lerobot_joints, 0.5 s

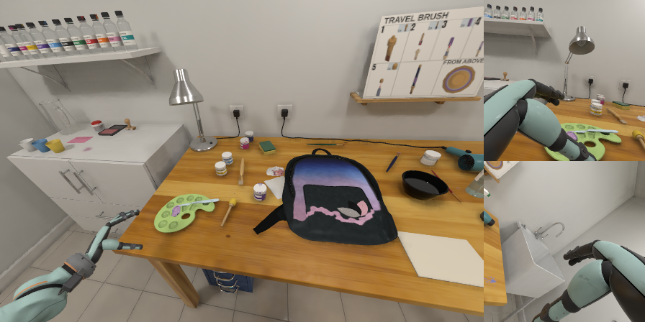R joints -36 68 74 100 82 -55 25, 349 -716 332, 45 -36 -82, 74 -36 57, 81, tips 13 -10 103, 20 89 104, 6 90 105. L joints -47 52 25 125 46 16 58, 341 449 119, 74 -52 -43, -67 -62 -41, 81, tips 13 10 103, 18 -89 104, 3 -89 105. Torso joints 171. Base. Head 22 25. Camera 192 35 551, 73 33 -60, 36 -93 -8
{"right_j1.pos": -36.1, "right_j2.pos": 67.8, "right_j3.pos": 73.8, "right_j4.pos": 100.4, "right_j5.pos": 81.7, "right_j6.pos": -55.4, "right_j7.pos": 24.6, "right_grip.pos": 100, "right_thumb_x.pos": 12.7, "right_thumb_y.pos": -10.4, "right_thumb_z.pos": 103.3, "right_index_x.pos": 19.7, "right_index_y.pos": 89.0, "right_index_z.pos": 104.3, "right_middle_x.pos": 5.5, "right_middle_y.pos": 89.6, "right_middle_z.pos": 105.2, "left_j1.pos": -47.4, "left_j2.pos": 52.0, "left_j3.pos": 24.5, "left_j4.pos": 124.5, "left_j5.pos": 46.3, "left_j6.pos": 15.6, "left_j7.pos": 57.8, "left_grip.pos": 100, "left_thumb_x.pos": 12.7, "left_thumb_y.pos": 10.3, "left_thumb_z.pos": 103.3, "left_index_x.pos": 17.8, "left_index_y.pos": -89.0, "left_index_z.pos": 104.3, "left_middle_x.pos": 3.4, "left_middle_y.pos": -89.5, "left_middle_z.pos": 105.3, "t1.pos": 170.8, "forward.pos": 0.0, "left.pos": 0.0, "turn_left.pos": 0.0, "pan.pos": 21.5, "tilt.pos": 24.9}

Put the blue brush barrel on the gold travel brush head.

{"right_j1.pos": -36.2, "right_j2.pos": 67.4, "right_j3.pos": 74.1, "right_j4.pos": 100.5, "right_j5.pos": 81.9, "right_j6.pos": -55.4, "right_j7.pos": 24.4, "right_grip.pos": 100, "right_thumb_x.pos": 12.6, "right_thumb_y.pos": -10.2, "right_thumb_z.pos": 103.3, "right_index_x.pos": 19.8, "right_index_y.pos": 89.1, "right_index_z.pos": 104.2, "right_middle_x.pos": 5.0, "right_middle_y.pos": 89.6, "right_middle_z.pos": 105.2, "left_j1.pos": -47.8, "left_j2.pos": 51.9, "left_j3.pos": 24.6, "left_j4.pos": 124.7, "left_j5.pos": 46.2, "left_j6.pos": 16.0, "left_j7.pos": 57.8, "left_grip.pos": 100, "left_thumb_x.pos": 12.7, "left_thumb_y.pos": 10.2, "left_thumb_z.pos": 103.3, "left_index_x.pos": 17.8, "left_index_y.pos": -89.0, "left_index_z.pos": 104.3, "left_middle_x.pos": 3.4, "left_middle_y.pos": -89.4, "left_middle_z.pos": 105.3, "t1.pos": 170.9, "forward.pos": 137.3, "left.pos": -8.9, "turn_left.pos": 0.2, "pan.pos": 21.5, "tilt.pos": 24.9}
